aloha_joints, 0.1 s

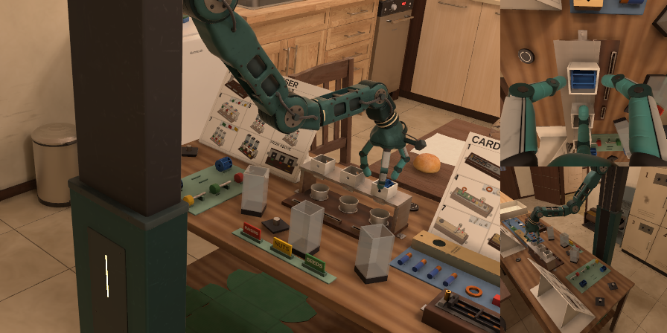R joints 17 32 66 -9 -60 -166, 587 -173 149, -2 0 -100, -87 49 2, 61, tips 0 -38 152, 34 20 153, -33 19 152. Torso joints 779. Base. Camera -810 -867 883, 70 57 -43, 65 -76 6
[0.299, 0.550, 1.156, -0.165, -1.050, -2.893, 0.41, 0.000, -0.038, 0.152, 0.034, 0.020, 0.153, -0.033, 0.019, 0.152, 0.779, 0.000, 0.000, 0.000]

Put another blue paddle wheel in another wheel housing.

[0.296, 0.545, 1.212, -0.162, -1.099, -2.899, 0.41, 0.000, -0.038, 0.152, 0.034, 0.020, 0.153, -0.033, 0.019, 0.153, 0.779, 0.000, 0.000, 0.000]
